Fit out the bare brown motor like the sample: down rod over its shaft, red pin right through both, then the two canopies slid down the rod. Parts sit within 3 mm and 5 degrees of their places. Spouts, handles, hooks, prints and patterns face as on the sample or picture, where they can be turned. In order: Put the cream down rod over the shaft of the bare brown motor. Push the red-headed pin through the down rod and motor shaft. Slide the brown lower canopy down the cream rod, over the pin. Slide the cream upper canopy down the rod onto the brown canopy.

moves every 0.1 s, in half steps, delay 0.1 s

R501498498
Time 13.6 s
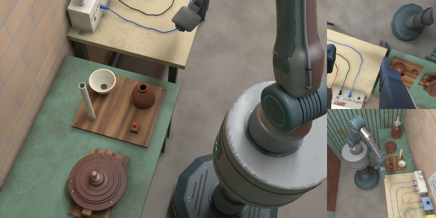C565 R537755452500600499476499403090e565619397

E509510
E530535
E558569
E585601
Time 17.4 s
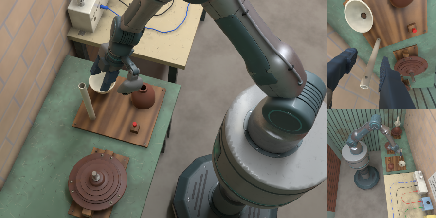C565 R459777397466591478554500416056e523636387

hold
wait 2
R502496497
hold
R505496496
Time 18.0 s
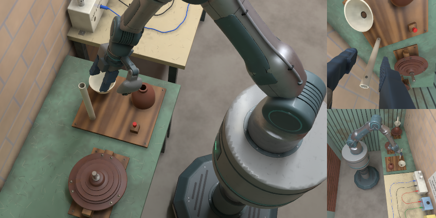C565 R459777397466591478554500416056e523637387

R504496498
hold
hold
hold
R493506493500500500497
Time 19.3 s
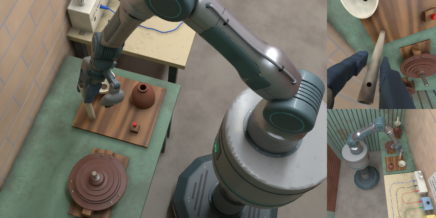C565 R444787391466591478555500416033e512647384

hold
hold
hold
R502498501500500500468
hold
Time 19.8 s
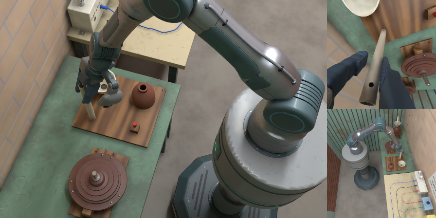C565 R443787391466591477555500416033e512648384

R501498498
hold
hold
hold
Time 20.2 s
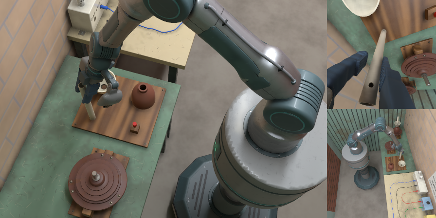C565 R443787391466591477555500416033e512648384

hold
hold
R503494499
R503484499
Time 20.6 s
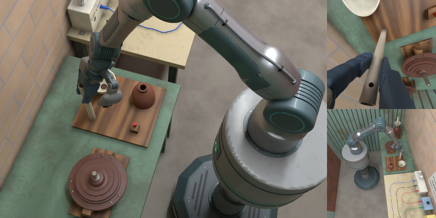C565 R443787391466591477555500416023e512648384

R503466499
R501444498
R503424499502502501500
R501404498502512501500
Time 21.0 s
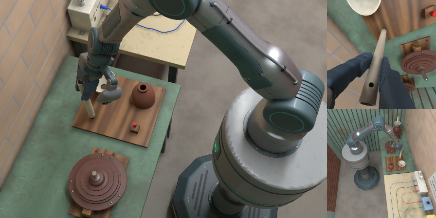C565 R443780391466591477555500416023e514644383

R501392498500524500500
R500386488500534500500
R502390476500538500500
R504404453501540503500
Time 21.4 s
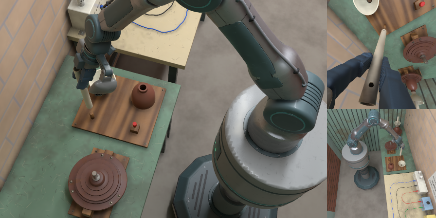C565 R443759390463591484539500408023e524631377

R508424435501540503500
R511452418500538500500
R510472412500534500500
R511488413498528502500
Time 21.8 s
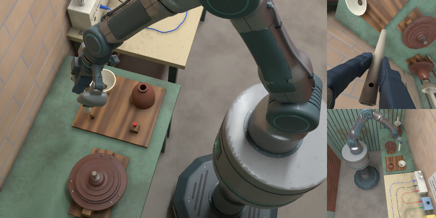C565 R445746377460592495513501401023e535620365

R511494419498524502500
R511500427498522500500
R510500434498520500500
R509500438498518500500
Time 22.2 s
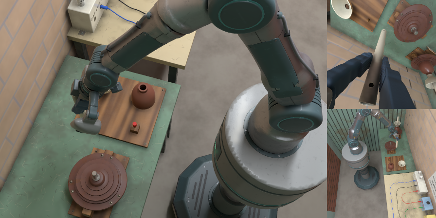C565 R447746361460591502496501400023e537618355

R511500439500518500500
R513500437500518500500
R513500434500518500500
R512502428498520500500
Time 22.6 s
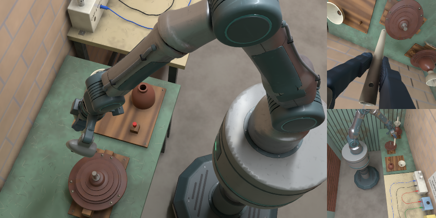C565 R449747349460592507484501401023e537617348

R514502425498522500500
R513502426498522500500
R513500435500520500500
R509500454500516500500
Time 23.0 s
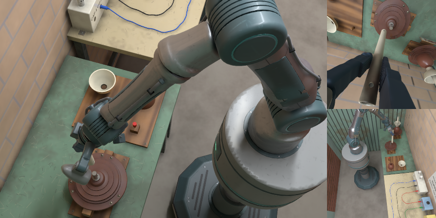C565 R450748334462592513470501405023e537618340

R507498470498510501500
R506498487
hold
hold
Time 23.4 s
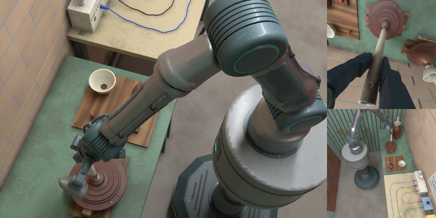C565 R451749328463592515464500407023e537619335

hold
R503496501503500501500
hold
hold
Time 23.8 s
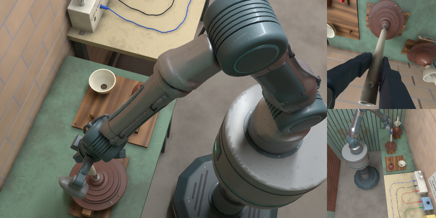C565 R451749328462591516464501407023e537619335

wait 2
R503494503
R504494505
hold
R503496503
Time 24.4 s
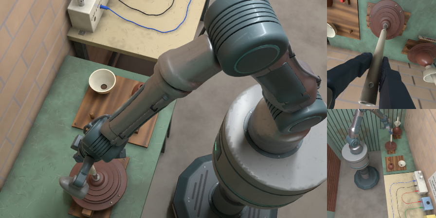C565 R451749329462591516464501407023e537619335

hold
hold
R506504500500502500500
R508514499
R508518499
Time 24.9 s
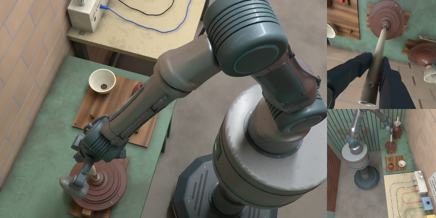C565 R452749329463591516463501407023e537619335

R506516500497500499500
R505516502
R505520502
R505528502
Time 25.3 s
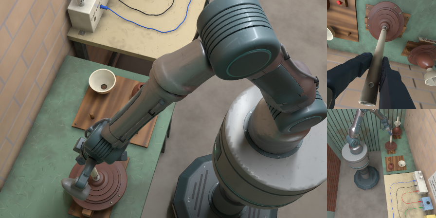C565 R452754329463592515463500407023e534621334

R504534500
R503536501
R503530501
R503520501
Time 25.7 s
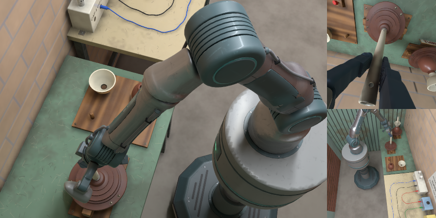C565 R452761329463592515463500407023e529624333

R504510500
hold
hold
hold
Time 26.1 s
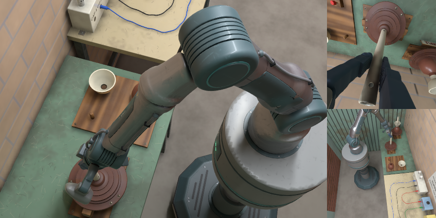C565 R452764329463592516463501407023e527626332

R503498503500500500521
hold
hold
hold
hold
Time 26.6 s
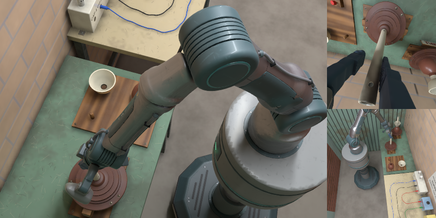C565 R452764329463592516463501407044e527626332

hold
R505498496
R508498488
R522498480
R546498475
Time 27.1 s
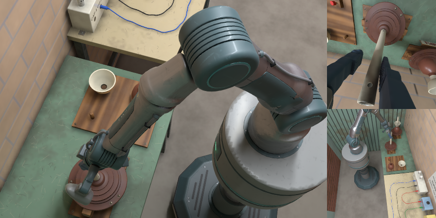C565 R452764328463592516463501407044e527626332

R569504479498498494500
R585512492495496487500
R586528523493496481500
R576546555492496478500
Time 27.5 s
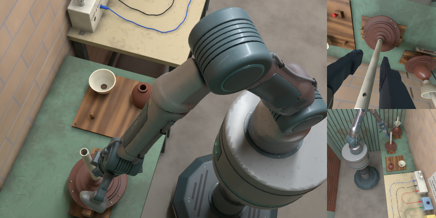C565 R464765324466593514464501407044e532623330

R565558578492496477500
R557560588493496479500
R551556584493496481500
R543550576494496483500
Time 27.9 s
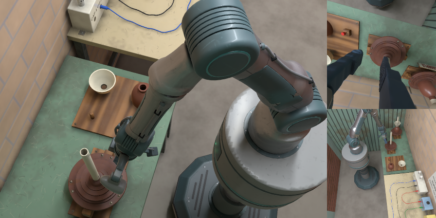C565 R477775337480598508467501406044e527625338

R536548570496496482500
R531544568497496484500
R524548574496496482497
R520554584494496481497
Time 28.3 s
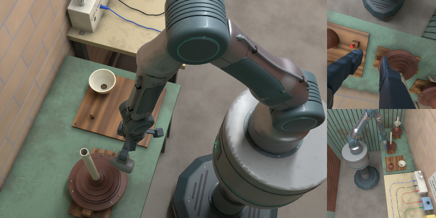C565 R485786351492600503469501405044e519631349

R513558590494496479493
R504556589494496481500
R496550578495496483497
R493540562496496487500
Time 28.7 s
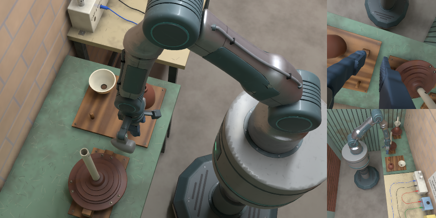C565 R487797368505600498472500404037e510642364

R492530546499496490500
R492518531500498494500
R494508516
hold
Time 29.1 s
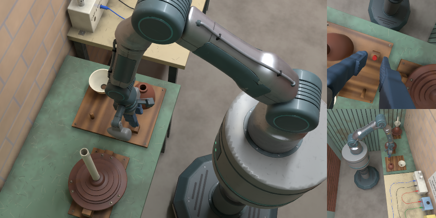C565 R485804378513599496474499403034e506651372

R502498499
hold
R502498499500500500500
hold
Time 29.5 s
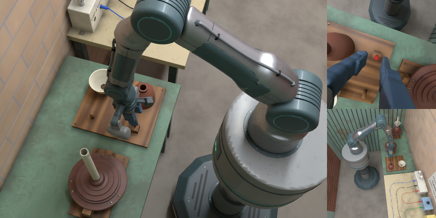C565 R485805379514599496474499403034e505651373

hold
hold
hold
R501498498
R499498496
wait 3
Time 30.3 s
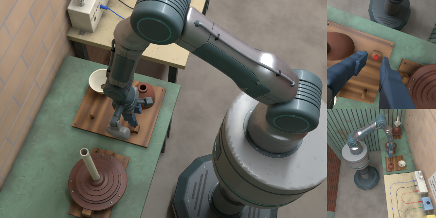C565 R484805379514599496474499403034e505651373

R502508501500500500497
R502520501500500500495
R504538501
R504548501
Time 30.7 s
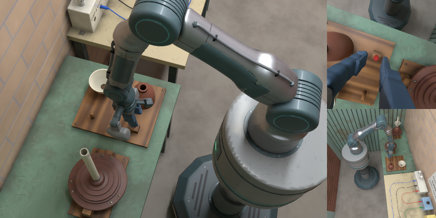C565 R484808379514599496474499403030e504653373

R505552503
R503544503500500500495
R503530505
R503518505
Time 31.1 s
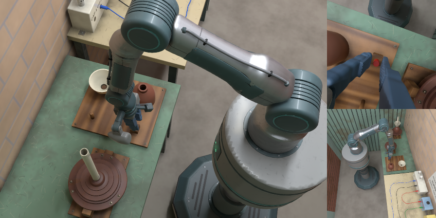C565 R485818380514599496474499403024e500662375

R503506505
hold
hold
hold
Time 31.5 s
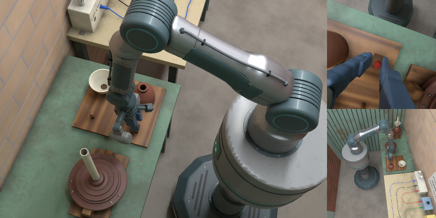C565 R485819381514599496474499403024e499664376

R501498498501500502486
hold
R502498499500500500500
hold
R502496499
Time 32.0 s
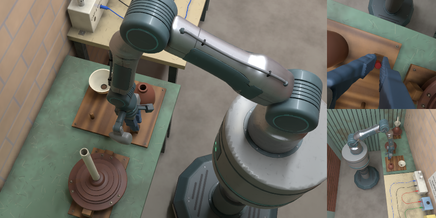C565 R485819380514599496474499403014e499664376

R502486499
R502472499
R501456498501500502500
R499448496501502504500
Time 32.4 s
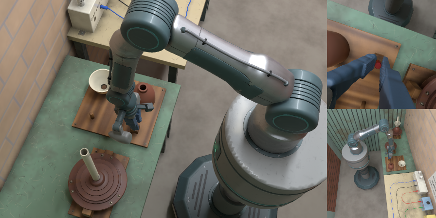C565 R485817380514599496474499403014e500662376

R494454487503508512500
R491468475505514519500
R490476463508520527500
R487476458508520531500
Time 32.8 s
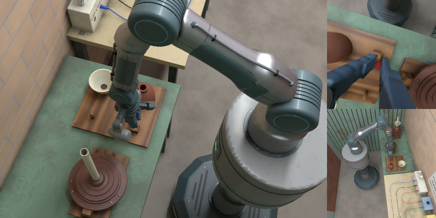C565 R484809378506600497469499405014e504653373

R487478453508522533500
R488480453505520535500
R485482447502520534500
R486484444500518536500
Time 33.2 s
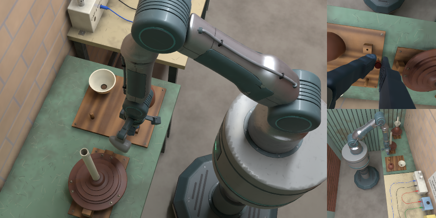C565 R481805370484599504456497410014e505648364

R488488440504516537500
R490492441508512537500
R488494441514506536500
R489496442517500535500
